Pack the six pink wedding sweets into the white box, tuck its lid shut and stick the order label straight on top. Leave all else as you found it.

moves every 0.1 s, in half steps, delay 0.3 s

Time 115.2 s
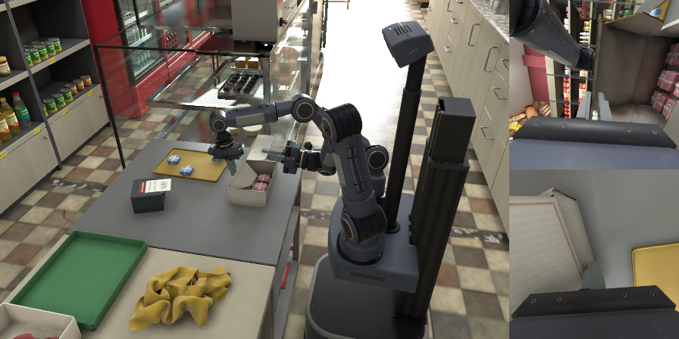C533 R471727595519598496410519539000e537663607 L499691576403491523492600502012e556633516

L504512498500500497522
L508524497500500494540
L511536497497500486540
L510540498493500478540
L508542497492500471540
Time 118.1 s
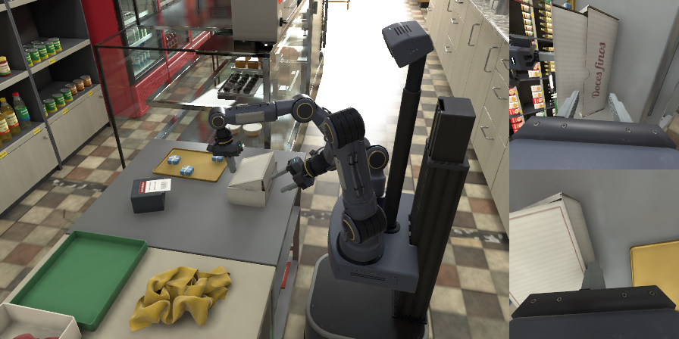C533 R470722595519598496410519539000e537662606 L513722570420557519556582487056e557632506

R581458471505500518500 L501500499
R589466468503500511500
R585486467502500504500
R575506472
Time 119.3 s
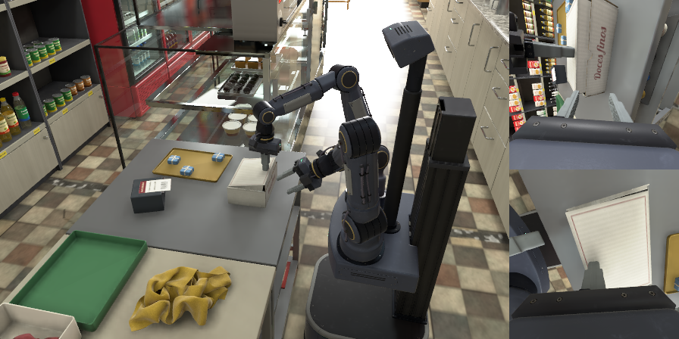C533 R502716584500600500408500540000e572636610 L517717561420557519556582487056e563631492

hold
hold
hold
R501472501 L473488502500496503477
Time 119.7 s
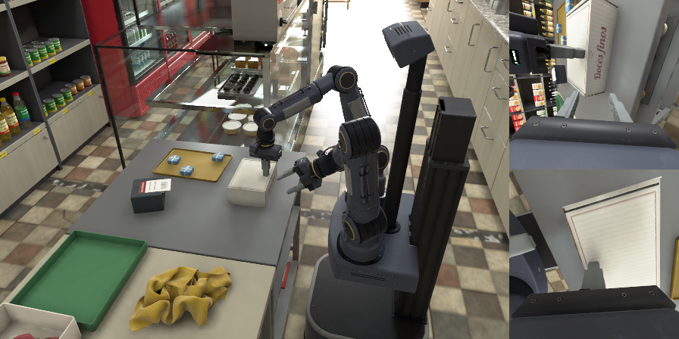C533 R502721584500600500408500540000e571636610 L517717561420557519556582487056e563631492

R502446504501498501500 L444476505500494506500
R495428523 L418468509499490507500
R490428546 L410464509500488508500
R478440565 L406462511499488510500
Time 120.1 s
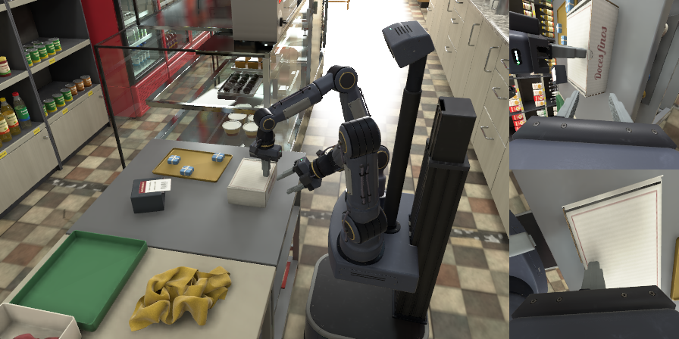C533 R502721584501600500408501540000e571636610 L516717561420557519556582487056e563631493

R467454571 L406460511500490511500
R453466574 L403460511500488511500
R443476570 L401464510500488511500
R444484560 L401472512499488510500
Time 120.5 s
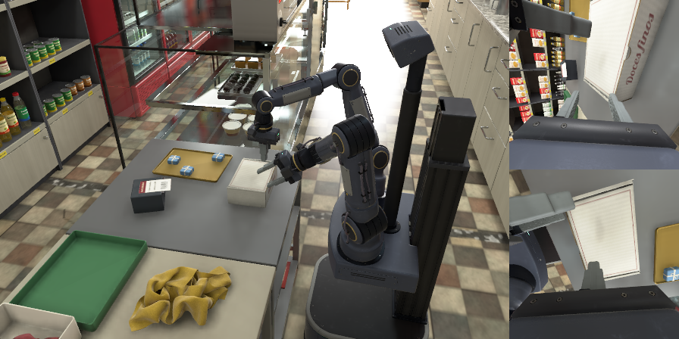C533 R500706592500600500408500539000e574636613 L496710563416553511552585491055e559632496

R454488547 L399482513499488510500
R474492528 L402496515500488511500e458516560
L403508514500488511500
L404520515500488511500
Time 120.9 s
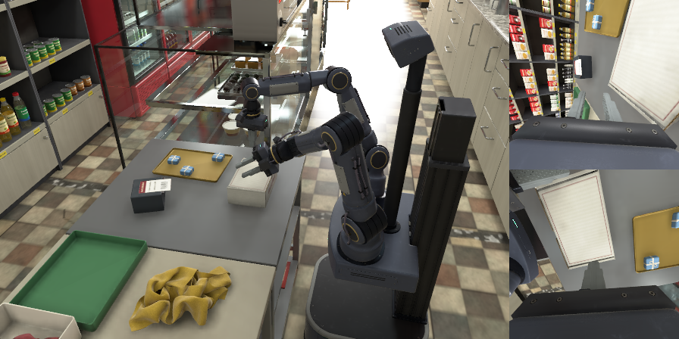C533 R488700606500600500408500539000e566639615 L475703565412547503547588495033e552633502

L404528515502488510500
L406534516502488510500
L407534518500488511500
L409534516499490510500
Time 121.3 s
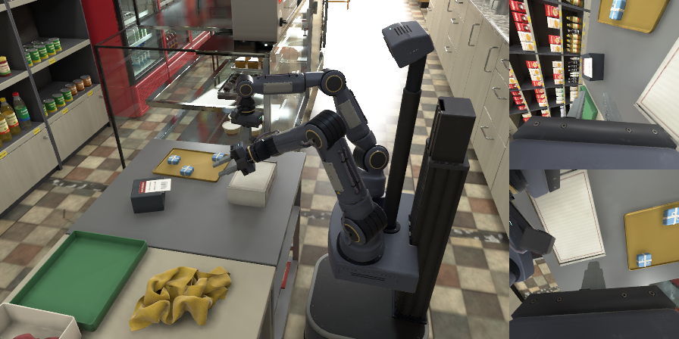C533 R485700610500600500408500539000e563641616 L454704568409540495540591499033e542638515

L409534516500490508500
L418528515500490508500
L433524514500492508500
L463514507500496506500
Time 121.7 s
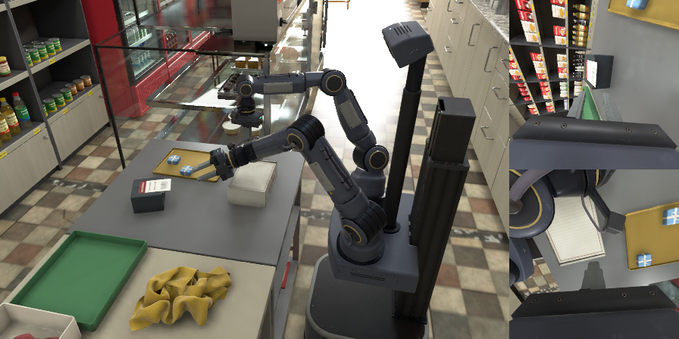C533 R485700610500600500408500539000e563641616 L437711570407535488535594502033e530648528

L489504503
L501498501501500501500
hold
hold
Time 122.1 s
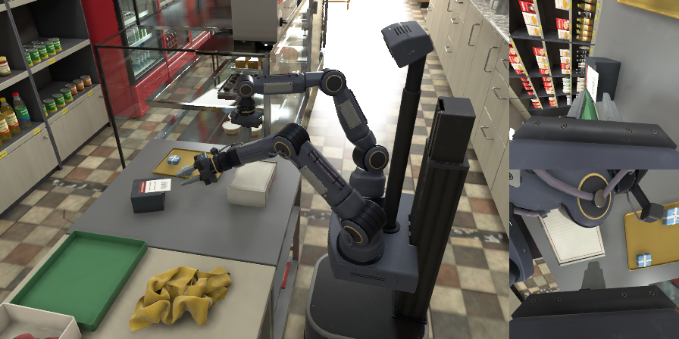C533 R485700610500600500408500539000e563641616 L420717573406530481530595504033e522658536

hold
L473504494
L447508489
L441508487
L457500490
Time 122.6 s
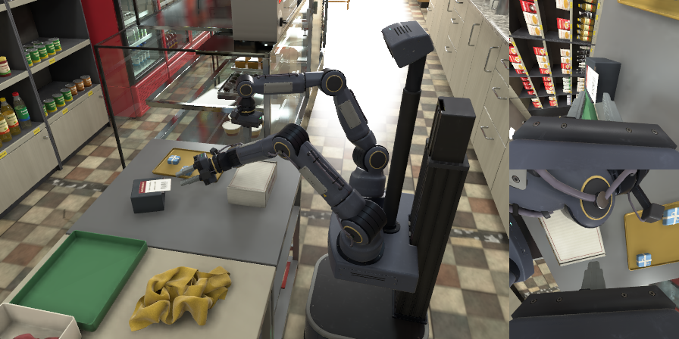C533 R485700610500600500408500539000e563641616 L420717573406529481529596504033e522658536

L474498493
hold
hold
L503498500500500500468
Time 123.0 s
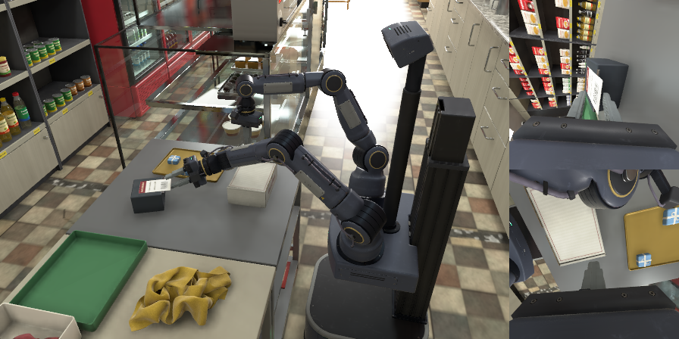C533 R485700610500600500408500539000e563641616 L410719571406530481529596504033e517664536

hold
hold
L501498499
hold
hold
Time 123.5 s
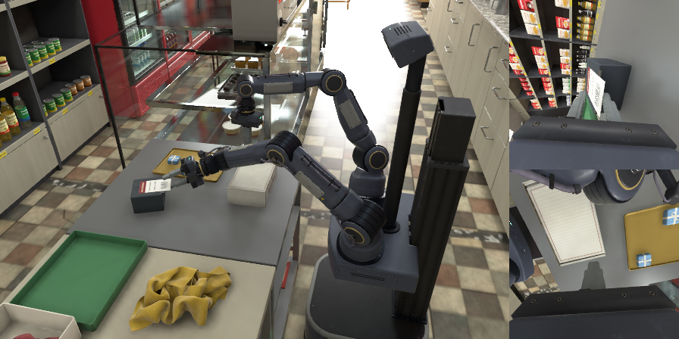C533 R485700610500600500408500539000e563641616 L409719571406530481529595504032e517665536

L501496499
L500486497
L499474499
L494458497
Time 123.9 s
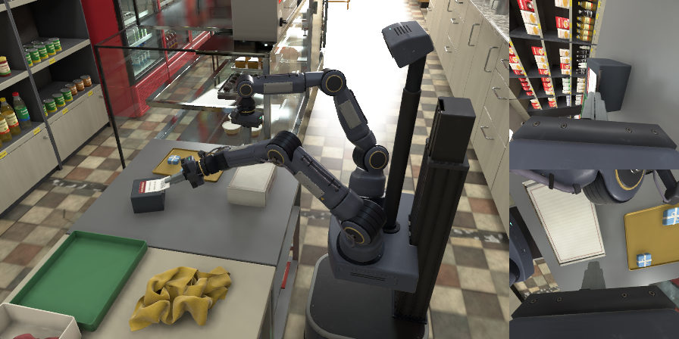C533 R485700610500600500408500539000e563641616 L409718571406530481529595504000e517664536

L494448497
L501436499
L517436502500502500500
L556452508500508500500
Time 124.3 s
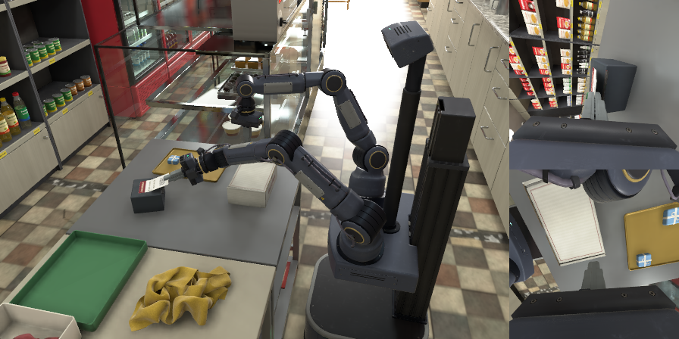C533 R485700610500600500408500539000e563641616 L408714571406530481529595504000e517663535

L594480513500512500500
L614494515501514501500e553442470
L614500515500514500500
L612502514500512500500
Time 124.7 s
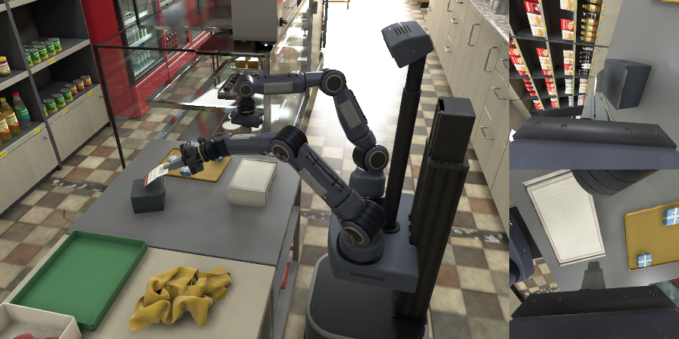C533 R485700610500600500408500539000e563641616 L412702571406530483530595503000e522656532

L614500515500512500500
L615500517500514500500
L614500515500514500500
L615500517500514500500
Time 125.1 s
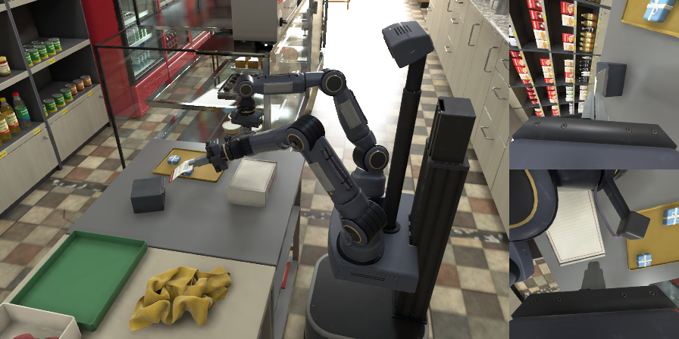C533 R485700610500600500408500539000e563641616 L435702575405529493529596501000e533645526

L614500515501512499500
L614500515501512499500
L614500515500514500500
L615500517500514500500
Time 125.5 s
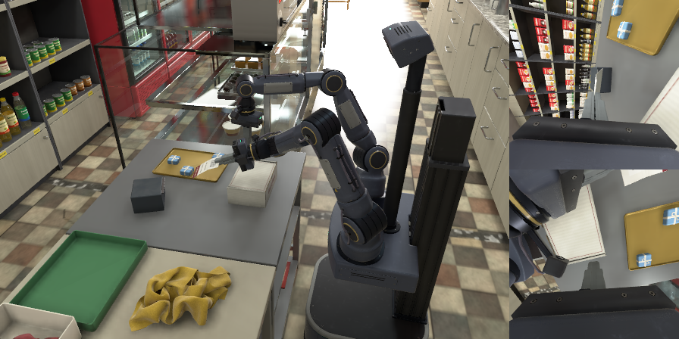C533 R485700610500600500408500539000e563641615 L459702579404529503529596498000e543638520

L612502517500512500500
L595510515500510500500
L571516509500508500500
L540512504
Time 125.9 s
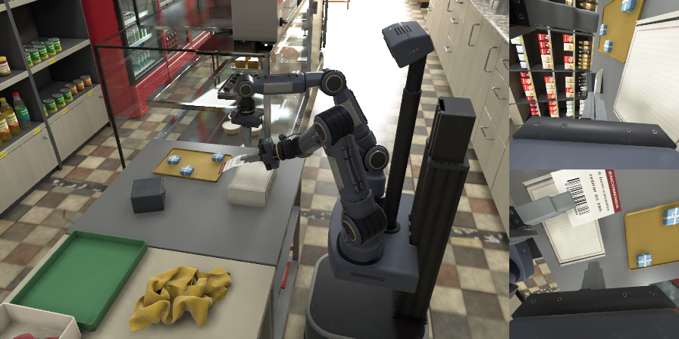C533 R485700610500600500408500539000e563641615 L482702582405529512529596495000e551634516

hold
hold
hold
hold
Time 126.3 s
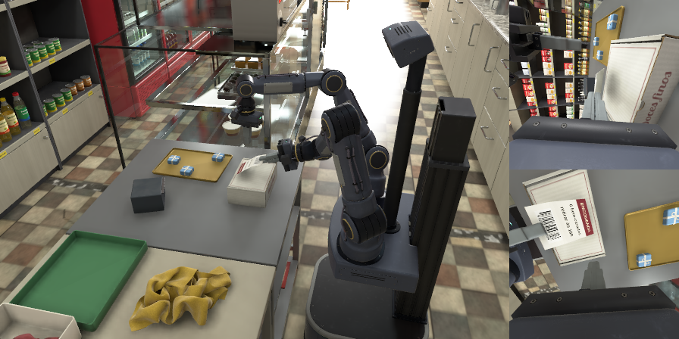C533 R485700610500600500408500539000e563641615 L497704584406529518528596494000e555633517

R492500471 L503510500
R482500440 L503522500
R477508422 L501532499499502499500
R480518427500502500500 L500534500
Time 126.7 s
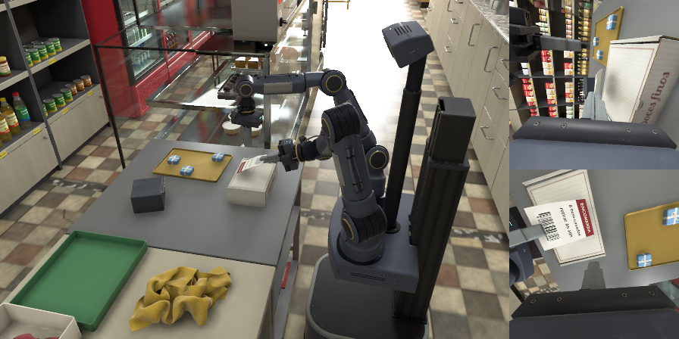C533 R485700610500600500408500539000e563641615 L497704585406529518529596493000e555633517

R488530442 L503534500
R494540459 L503530500
R499552472 L504524498
R500562476 L504518498
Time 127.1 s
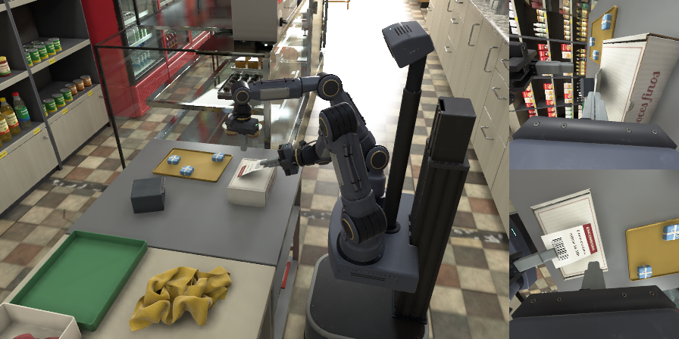C533 R481702596500600500408500540000e558643609 L497710585406530518529595493000e554635522

R499562486
R500552494
R501540499e493504496
R503528500e496502496 L500500500
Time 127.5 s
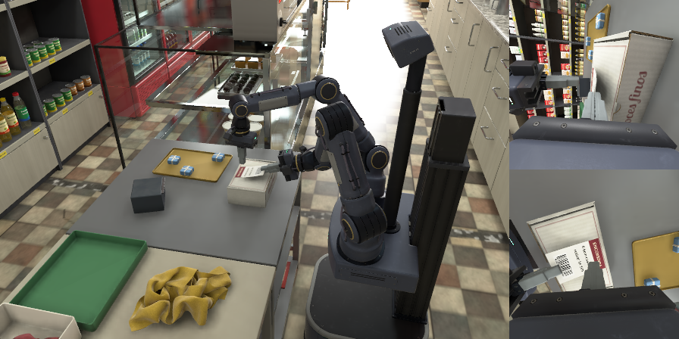C533 R480710590500600500408500540000e556645607 L498715585406530518529595493000e552636526

R503514500e497502497
Re497502500 L501500499500500500510
L501498499500500500509
hold
